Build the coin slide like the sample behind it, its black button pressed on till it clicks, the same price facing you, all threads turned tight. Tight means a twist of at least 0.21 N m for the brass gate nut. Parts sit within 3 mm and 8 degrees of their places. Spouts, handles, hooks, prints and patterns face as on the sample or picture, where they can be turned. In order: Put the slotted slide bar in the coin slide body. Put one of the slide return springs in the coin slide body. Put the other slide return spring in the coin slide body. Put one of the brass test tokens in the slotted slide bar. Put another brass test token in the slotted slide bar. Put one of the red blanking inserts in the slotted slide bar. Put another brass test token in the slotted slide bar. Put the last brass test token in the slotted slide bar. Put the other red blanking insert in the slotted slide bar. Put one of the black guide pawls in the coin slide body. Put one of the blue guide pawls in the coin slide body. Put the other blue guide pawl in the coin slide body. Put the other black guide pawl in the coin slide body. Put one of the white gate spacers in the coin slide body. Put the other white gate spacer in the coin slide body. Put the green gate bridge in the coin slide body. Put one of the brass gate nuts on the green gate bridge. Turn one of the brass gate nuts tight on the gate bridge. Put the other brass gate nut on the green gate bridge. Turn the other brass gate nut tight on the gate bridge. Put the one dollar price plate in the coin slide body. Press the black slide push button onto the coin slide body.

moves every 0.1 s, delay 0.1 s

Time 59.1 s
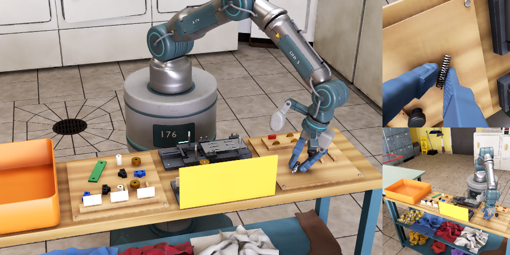C529 R569729604472595514414469540015e536622659

R476499506500475500500
R478499503500471500500
R478499500500471501500
R478499499500473501500
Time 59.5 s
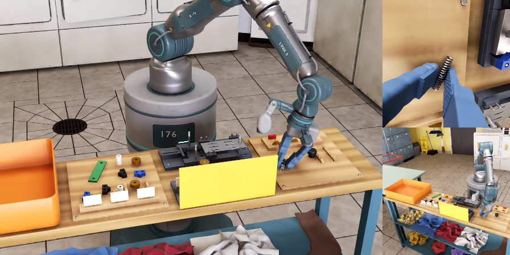C529 R560729606469595502405469505015e531613663

R480499497500479500500
R483499497500486500500
R487499498500493500500
R491499499500498499500
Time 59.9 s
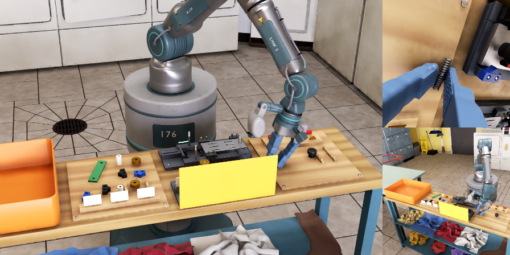C529 R552730604470595494407469479015e527608666

R495499500501500494500
R499499500502501488500
R500500501503501486500
R500501501502500486500
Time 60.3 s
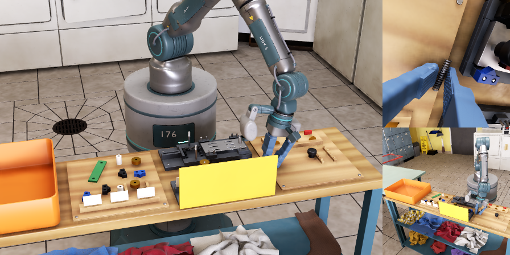C529 R551730604481598497404481478015e523605665

R500501501502500489500
R500500501501500492500
hold
hold
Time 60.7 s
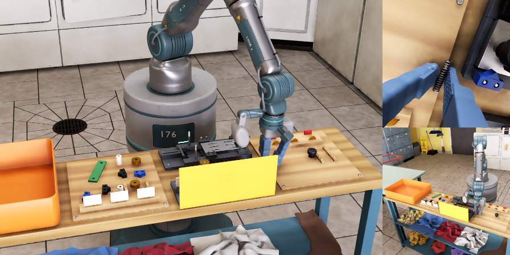C529 R551731604496600500403496477015e517603664

hold
hold
hold
R499499500500501499495
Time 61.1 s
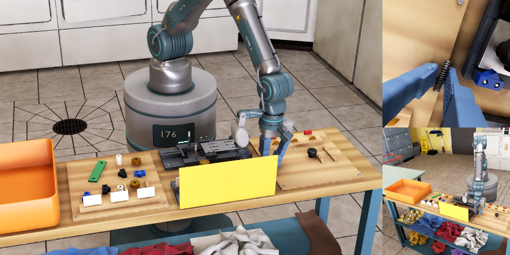C529 R551731604496600500403496477015e517603665

hold
R499499501500500500500
R500498501500499500497
hold
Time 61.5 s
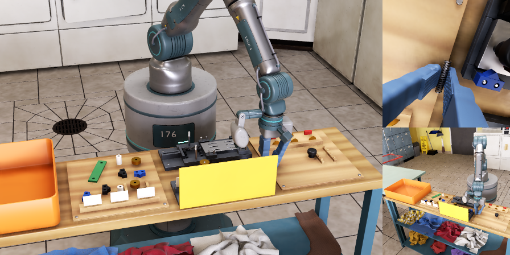C529 R551731604496600500403496477010e517603664

R499498501500500500500
hold
R499499501
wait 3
R499488501
R499476500
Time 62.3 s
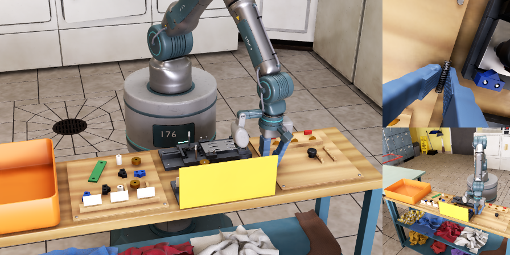C529 R551731604496600500403496477010e517603664

R499459500
R499448500500502500500
R495443502500511500500
R491447503500523500500
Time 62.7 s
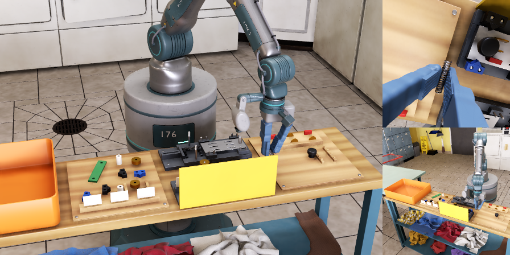C529 R551712604496600500402496480010e511595673

R487460504501537501500
R484474505501547501500
R483484505501551500500
R483488506500551500500
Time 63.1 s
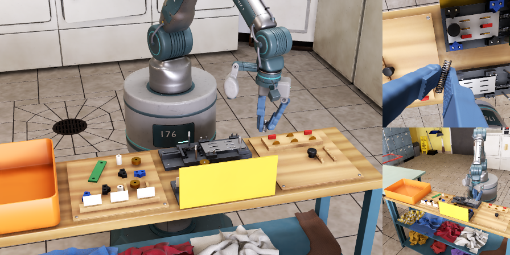C529 R545697605496600502408496538010e506590678

R483491506501552501500
R484493505501552501500
R484496505501552500500
R484497505501551500500
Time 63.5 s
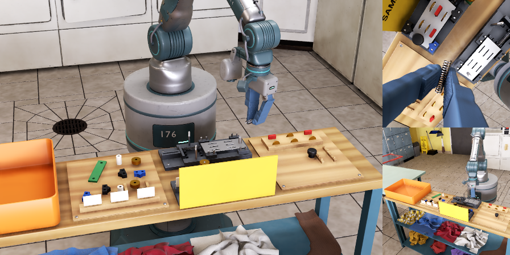C529 R539694607497600505453495588010e503588680

R484497506501551500500
R484498505501552500500
R484498505500552500500
R483498505500551500500
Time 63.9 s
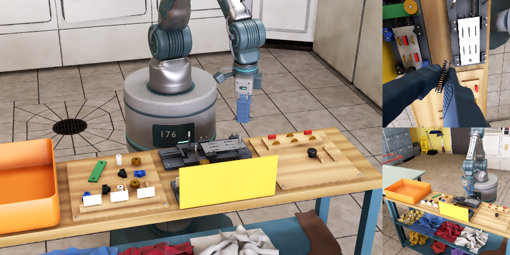C529 R533694608502600506528493596010e499586682

R483498505500551500500
R484498504500552500500
R484499505500552499500
R484499505500552499500
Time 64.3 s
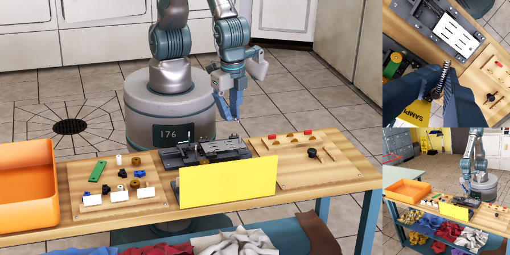C529 R526693610505600504588494548010e494584686

R483499505500551499500
R483499505500551500500
R483498505500552500500
R482498505499552500500
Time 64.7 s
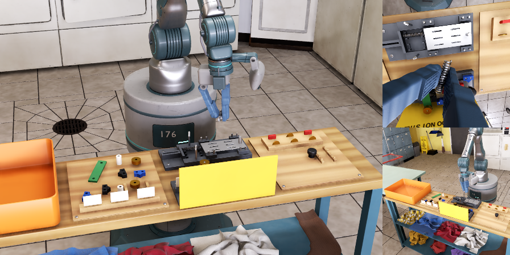C529 R519694611507600499596493472010e491582690

R478499506499551500500
R473502508499550500500
R467510509499541500500
R465520510500530500500
